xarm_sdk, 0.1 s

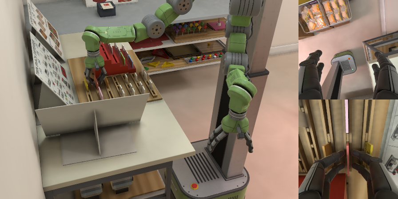R 627 -165 917, 0 0 -100, 100 1 0, 16, tips 18 -16 147, 18 16 147, -18 16 147, -18 -16 147. L 244 507 971, 0 0 -100, 95 -32 0, 126, tips 18 74 147, 18 -74 147, -18 -74 147, -18 74 147. Base. Camera 840 1282 1872, -26 -76 -60, -95 32 2
right.set_servo_cartesian([627.2, -165.2, 916.9, -179.9, 0.0, 90.4])
right.set_gripper_position(106)
right.move_thumb(18.2, -16.1, 146.8)
right.move_index(18.4, 15.6, 146.7)
right.move_middle(-18.4, 15.9, 146.7)
right.move_ring(-18.4, -16.3, 146.8)
left.set_servo_cartesian([244.2, 506.8, 970.9, 179.9, -0.1, 71.3])
left.set_gripper_position(850)
left.move_thumb(18.4, 74.0, 146.6)
left.move_index(18.4, -74.1, 146.5)
left.move_middle(-18.4, -74.1, 146.5)
left.move_ring(-18.4, 74.1, 146.5)
base.move(0.0, 0.0, 0.0)

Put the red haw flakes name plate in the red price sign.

right.set_servo_cartesian([627.1, -165.4, 916.2, -180.0, 0.0, 90.4])
right.set_gripper_position(85)
right.move_thumb(18.2, -13.1, 146.8)
right.move_index(18.4, 12.6, 146.7)
right.move_middle(-18.4, 12.9, 146.7)
right.move_ring(-18.4, -13.2, 146.8)
left.set_servo_cartesian([244.3, 506.8, 970.8, 179.9, -0.2, 71.3])
base.move(0.1, 0.1, 0.0)
